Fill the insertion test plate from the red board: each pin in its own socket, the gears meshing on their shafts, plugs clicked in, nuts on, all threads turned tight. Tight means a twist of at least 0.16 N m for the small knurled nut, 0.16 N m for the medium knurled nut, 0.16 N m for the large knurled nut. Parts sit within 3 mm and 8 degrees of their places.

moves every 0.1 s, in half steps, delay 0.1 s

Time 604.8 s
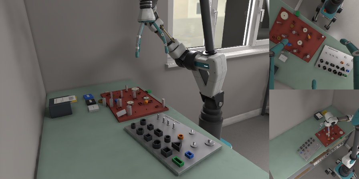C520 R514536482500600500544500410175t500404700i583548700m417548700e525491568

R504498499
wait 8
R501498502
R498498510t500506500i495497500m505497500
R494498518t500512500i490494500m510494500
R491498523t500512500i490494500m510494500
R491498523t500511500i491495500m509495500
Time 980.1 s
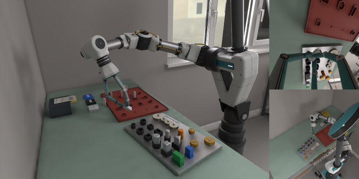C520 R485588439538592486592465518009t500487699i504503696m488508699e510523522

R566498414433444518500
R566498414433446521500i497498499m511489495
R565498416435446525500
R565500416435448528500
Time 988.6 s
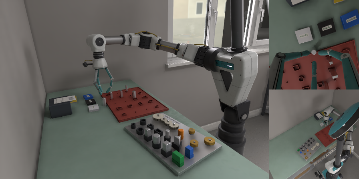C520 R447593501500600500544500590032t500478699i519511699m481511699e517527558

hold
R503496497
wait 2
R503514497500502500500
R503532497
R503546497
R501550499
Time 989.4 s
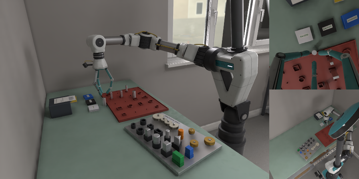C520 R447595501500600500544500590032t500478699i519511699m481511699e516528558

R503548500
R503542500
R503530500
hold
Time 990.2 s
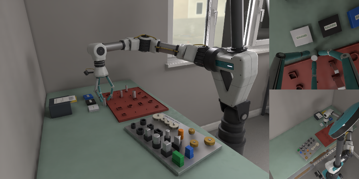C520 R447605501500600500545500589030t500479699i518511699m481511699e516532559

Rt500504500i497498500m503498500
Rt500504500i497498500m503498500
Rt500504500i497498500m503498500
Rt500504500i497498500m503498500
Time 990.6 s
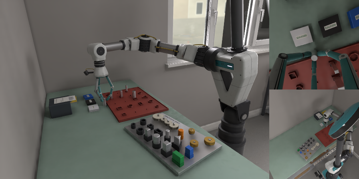C520 R447605501500600500545500589020t500485699i514508699m485508699e515532559

Rt500504500i497498500m503498500
Rt500501500i498499500m501499500
Rt500504498i493496497m507496497
Rt500505498i492496497m508496497
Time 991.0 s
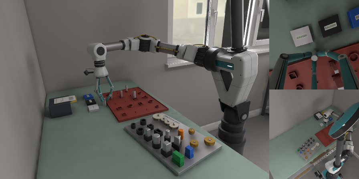C520 R447605501500600500545500589017t500486699i513507699m486508699e516532559

Rt500507498i492495497m508496497
hold
hold
R504476498m507495498
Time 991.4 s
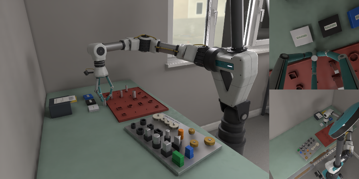C520 R447605501500600500545500589016t500487699i513507699m487508699e516532559

R508452494
R524428473
R547420448
R573438418500502500500e502466480
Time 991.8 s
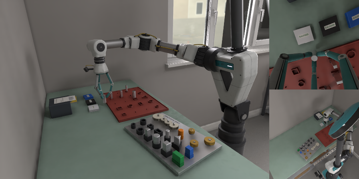C520 R449599499500600500545500589016t500487699i513507699m487508699e516530559

R592462397e500470476
R604482384e497478470
R608492379e491482459
R609496378e489484452
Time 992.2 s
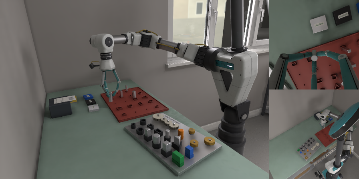C520 R462593483499600500546500589016t500487699i513507699m487508699e516524555

R612496377e487486445
R613496376e489484440
R613498376
R612498375
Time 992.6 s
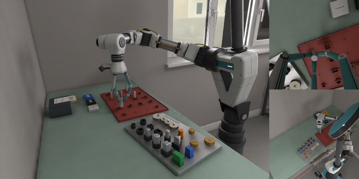C520 R478593464500600500546500589016t500487699i513507699m487508699e514521547

R610498376
R606498381
R599498390e495484415
R580504413
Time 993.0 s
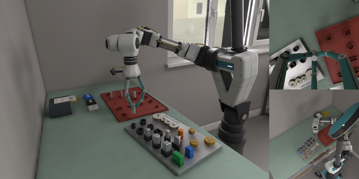C520 R496593443500600500546500589016t500487699i513507699m487508699e513518530

R557512439
R532512467
R516508485
hold
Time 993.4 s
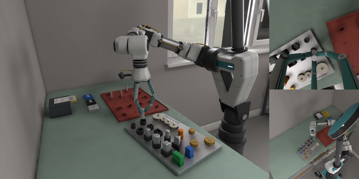C520 R503595435500600500546500589016t500487699i513507699m487508699e512517524

hold
hold
hold
Ri492496498m508495497
hold
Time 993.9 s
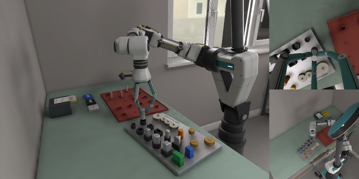C520 R503595435500600500546500589016t500487699i513507699m487508699e512517524

R503498500
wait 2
R501500499
R501502499501500499500
R501504499
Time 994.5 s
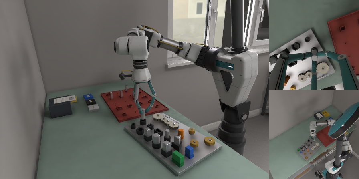C520 R503595435500600500546500589016t500487699i512508700m487508699e512517524

R501504499504500498500
R501506499
R501508499
R501512499
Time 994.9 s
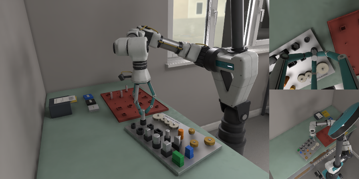C520 R503596435501600501546498589016t500487699i512508700m487508699e512518523

R503512500
R504514498
R504514498
R503514500
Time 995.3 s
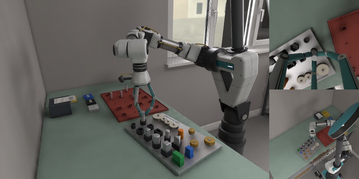C520 R503598435501600502546498589016t500487699i512508700m487508699e512519523

R503514500
R503514500
R501514499
R501510499
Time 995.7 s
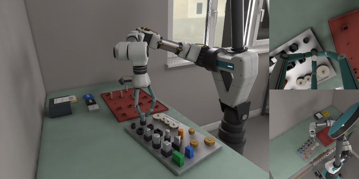C520 R503601435501600502546498589016t500487699i512508700m487508699e511520523

Rt500505499i492495497m509496497
hold
hold
Rt500503499i496498499m504498499
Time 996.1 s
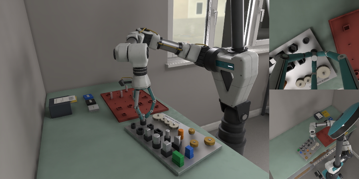C520 R503602435501600501546498589016t500487699i512507699m487508699e511520523

Rt500500499i500500501m500499500
Rt500499500i501501500m499500500
Rt500498500i501501500m499501500
R504500498t500498500i502501499m498501499
Rt500497500i503501500m498501500
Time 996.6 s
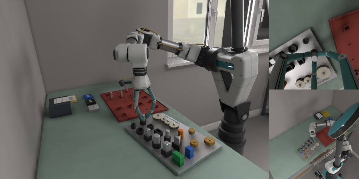C520 R503602435501600502546498589020t500485699i514509700m485509700e511521523

Rt500494500i505502500m495503500
Ri504502500m497502500
Rm498501500
Rt500499500
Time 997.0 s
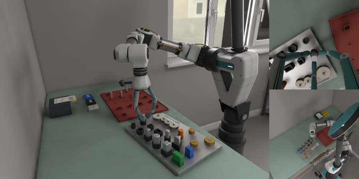C520 R503602435501600502546498589031t500479699i519511700m481511699e511521523

R503484500
R501460501
R498436523500498500500t500499500
R494424561500496500500
R488434607500494500500e517480601
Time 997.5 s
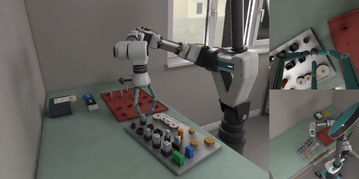C520 R503598436501600501545498589031t500478699i519511700m481511699e512519523

R481456644500492500500e522492638
R480476664500490500500
R479492674500488500500
R479498677500488500500
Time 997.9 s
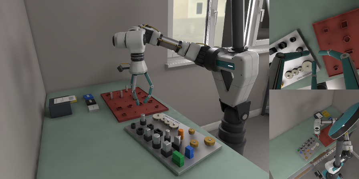C520 R500590455501600501542499591032t500478699i519511700m481511699e515516542

R480498678500488500500e554538658
R480496678500488500500e564540651
R480498678501488501500e570546640
R480498675501488501500e576552632
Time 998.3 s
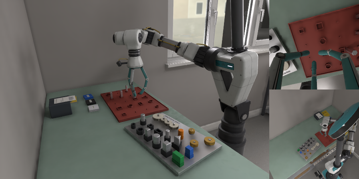C520 R497590483500600500536500593032t500478699i519511700m481511699e523522568

R480498670501488501500e579554622
R483502648501490499500e571548598
R490508614
R494510573503496500500
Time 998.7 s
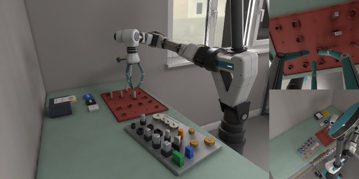C520 R493590509500600499530501595032t500478699i519511700m481511699e535530587

R496508537
hold
hold
R503498500
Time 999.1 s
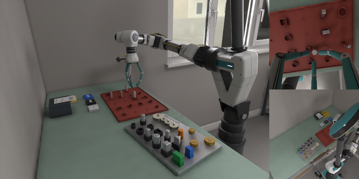C520 R492591519500600500528500596032t500478699i519511700m481511699e540533592

R504498498500500500500
hold
R503506500
R503524500
R503540500499500501500
R503548500
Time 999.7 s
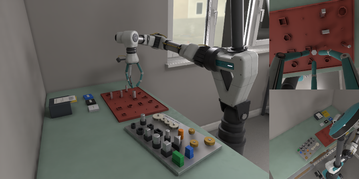C520 R492593519500600500528500596032t500478699i519511700m481511699e540533593

R504548498
R503546500
R501536499
R504522498
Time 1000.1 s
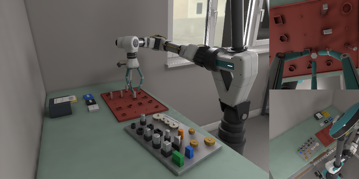C520 R492600519500600500528500596032t500478699i519511700m481511699e540536594

hold
R504502498
Rt500504500i496498500m504498500
hold
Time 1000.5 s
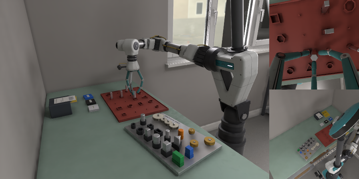C520 R493603519500600500528500596032t500478699i519511700m481511699e540537594

Rt500504500i496498500m504498500
Rt500504500i496497500m504498500
Rt500504500i496497500m504498500
Rt500504500i496497500m504498500
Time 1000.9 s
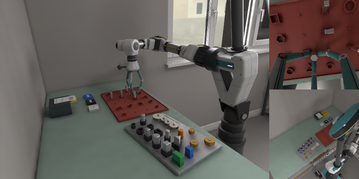C520 R492604519500600500528500596021t500483699i514508700m486508699e540537594

Rt500501500i498499499m501499500
Rt500504498i493496497m506496497
Rt500506498i491495497m508495497
hold
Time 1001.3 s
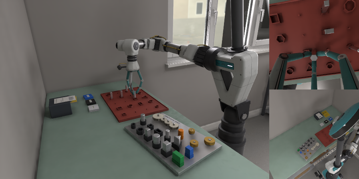C520 R492604519500600500528500596017t500485699i513507700m487507699e540537594

Rt500504499i493497498m506497498
Rt500503499i495497498m505498498
hold
hold
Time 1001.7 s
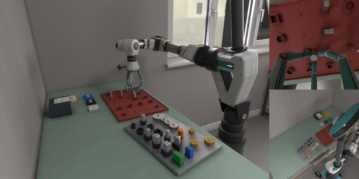C520 R492604519500600500528500596017t500485699i512507700m487507699e540537594

R503472497
R502446491
R504414466500498500500e484462475
R508402434500494500500
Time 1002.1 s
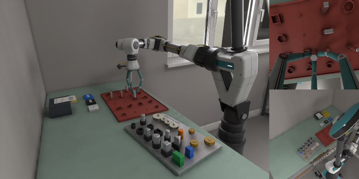C520 R492600519500600500528501596017t500485699i513507700m488507699e540535593

R511418392500490500500
R512446358500486500500
R516472335500484500500e425444385
R517488325500482500500
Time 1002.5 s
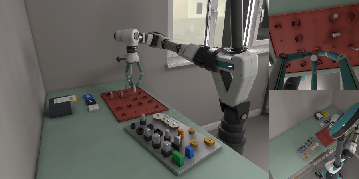C520 R493588506500600500524500597017t500485699i513507700m488507699e533528584

R517494322500482500500
R518498323500482500500
R517500322500482500500e443474353
R517498322499482501500
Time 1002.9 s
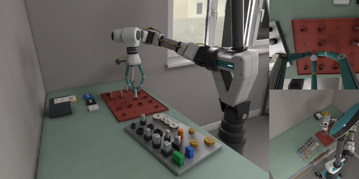C520 R495587479500600501515499599017t500485699i513507700m488507699e521520563

R520496322499482501500
R518498323499482501500
R518498323499482501500
R518500323499482501500e491500336
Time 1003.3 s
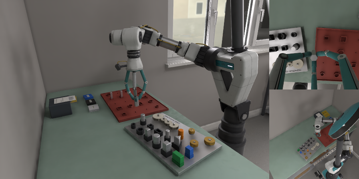C520 R497587452500600501505499600017t500485699i513507700m488507699e514517538

R517508330499482501500t500504499i493496498m505496499e499506339
R515520348499484501500t500505498i492496497m506496498e504516354
R512536390m507496498e502524395
R509546433499494501500i493495497
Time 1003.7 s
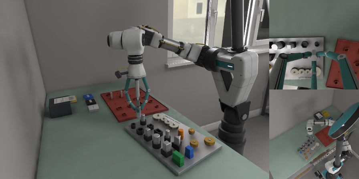C520 R499589422500600501495499600016t500485699i512507699m487507699e513518508

R505538470t500505499
R502522489
hold
hold
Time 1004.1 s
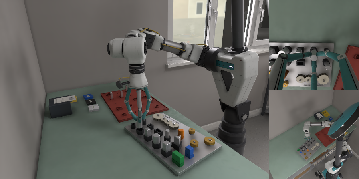C520 R499595417500600501493499600016t500485699i512507699m487507699e513520505

hold
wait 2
R503500500500502500500
R503504500500504500500
R503506500500506497500
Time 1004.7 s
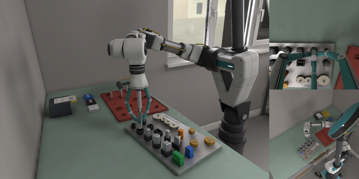C520 R499595417500600501494499600016t500485699i512507699m487507699e513521505

R504508498
R504510498
R504512498500502500500
R503512500
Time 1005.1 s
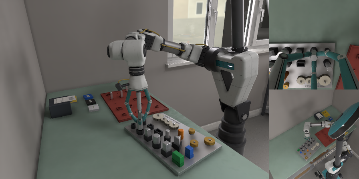C520 R499597417501600501496499600016t500485699i512507699m487507699e512522505

R503512500
R503512500
R503512500
R503512500
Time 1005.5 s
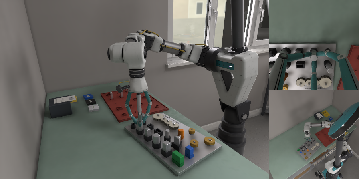C520 R499599417501600501496500600016t500485699i512507699m487507699e512523505

R501512499
R501512499
R503512497
R504508498
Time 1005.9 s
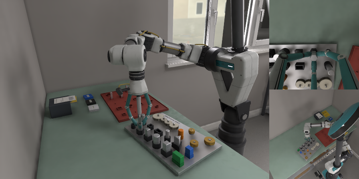C520 R499601417501600501496499600016t500485699i512507699m487507699e512524505

hold
R503500500
hold
hold
Rt500503499i497498499m504498499
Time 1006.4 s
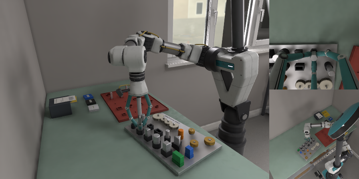C520 R499602417501600500496500600016t500485699i512507699m488507699e511524505

Rt500501500i500500501m501500500
Rt500499500i501500500m499501500
Rt500498500i501501500m498501500
Rt500497500i502501499m498501500
Rt500497500m498501500
Ri504502500m497502500
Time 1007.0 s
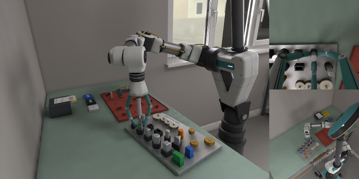C520 R499602417501600501496499600022t500482699i515508699m485508700e511524505

Ri503502500m497502500
Rt500499500
hold
R503486500
R501462501
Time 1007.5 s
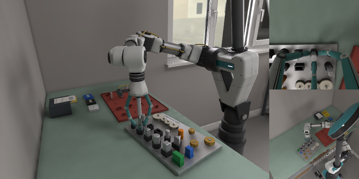C520 R499602417501600501496499600028t500480699i518510699m482510700e511524505

R493440520t500502500i497499499m503498499
R479424554500498500500t500506499i492496498m508495498
R463434593t500501500i498499500m502499500
R446456626500496500500t500498501i503501501m497502501e494488612
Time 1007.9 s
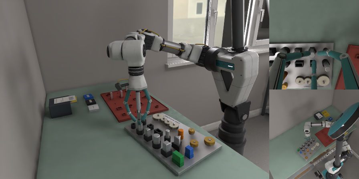C520 R498595419500600501496499600021t500482699i515508698m485508699e512521507

R438478648t500497501e496496631
R434494658500496500500
R433498660
R433500660501496501500
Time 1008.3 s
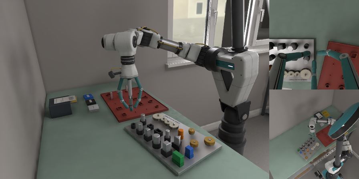C520 R489590440500600500494500600026t500481700i517509699m483510699e512519527

R433500660501496501500
R434500661e522522619
R433500660501496499500e528520610
R434500661501496499500
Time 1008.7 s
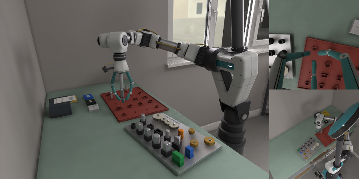C520 R477591469500600500492500600027t500481700i517509699m483510700e515523552

R433500660500496500500
R431500661501496501500
R433500660501496501500
R436500652501496501500e531522568
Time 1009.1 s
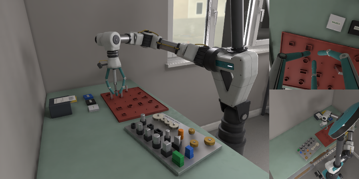C520 R467591491500600499490501600027t500481700i517509699m483510700e519526564

R444500635e526516552
R457498609501498501500e518510537
R470498575
hold
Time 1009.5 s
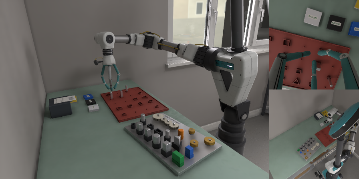C520 R458591513500600499488501599027t500481700i517509699m483510700e524529573

hold
hold
hold
R503496500
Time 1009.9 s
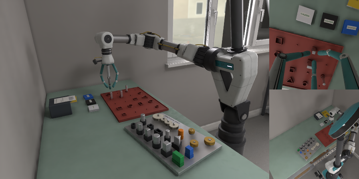C520 R456592518500600500488500599027t500481700i517509699m483510700e525529575

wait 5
R503514497500498500500
R503530497
R504546498
R504550498
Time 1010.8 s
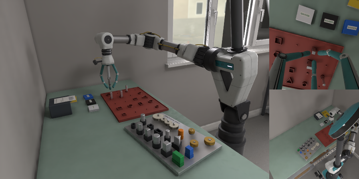C520 R456593518500600500488500599027t500481700i517509699m483510700e525530575

R504548498
R503542497
R503530500
hold
